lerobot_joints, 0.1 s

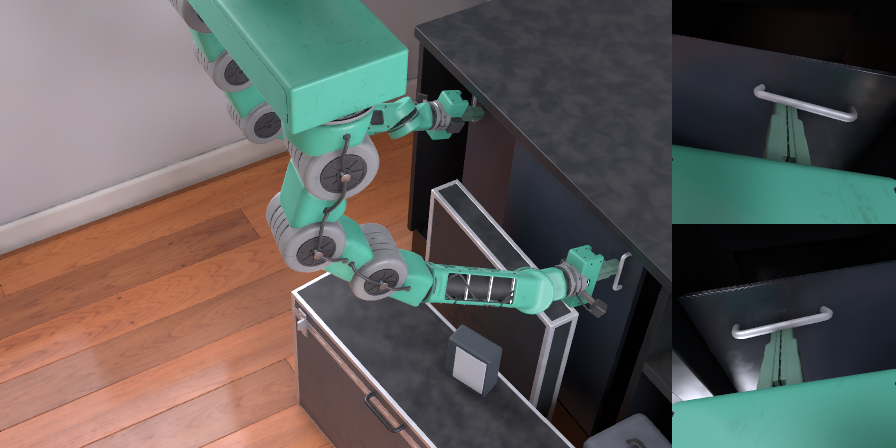R joints 10 -15 45 34 144 -18 123, 621 -301 670, 97 1 -24, -24 -14 -96, 0. L joints 1 13 -9 66 134 -1 128, 660 239 650, 95 0 -32, 32 -14 94, 0. Torso joints 302. Base. Camera -549 -1260 2257, 33 61 -72, 88 -48 0
{"right_j1.pos": 9.7, "right_j2.pos": -15.1, "right_j3.pos": 44.9, "right_j4.pos": 34.2, "right_j5.pos": 144.5, "right_j6.pos": -17.9, "right_j7.pos": 123.0, "right_grip.pos": 0, "left_j1.pos": 0.6, "left_j2.pos": 13.5, "left_j3.pos": -8.5, "left_j4.pos": 65.6, "left_j5.pos": 134.4, "left_j6.pos": -1.1, "left_j7.pos": 128.1, "left_grip.pos": 0, "t1.pos": 302.4, "forward.pos": 0.0, "left.pos": 0.0, "turn_left.pos": 0.0}

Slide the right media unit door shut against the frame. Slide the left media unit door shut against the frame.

{"right_j1.pos": 13.1, "right_j2.pos": -13.2, "right_j3.pos": 43.4, "right_j4.pos": 32.7, "right_j5.pos": 143.7, "right_j6.pos": -22.2, "right_j7.pos": 124.7, "right_grip.pos": 0, "left_j1.pos": 6.8, "left_j2.pos": 12.8, "left_j3.pos": -5.6, "left_j4.pos": 61.6, "left_j5.pos": 126.3, "left_j6.pos": -9.4, "left_j7.pos": 138.3, "left_grip.pos": 0, "t1.pos": 302.2, "forward.pos": -0.2, "left.pos": 0.2, "turn_left.pos": 0.0}
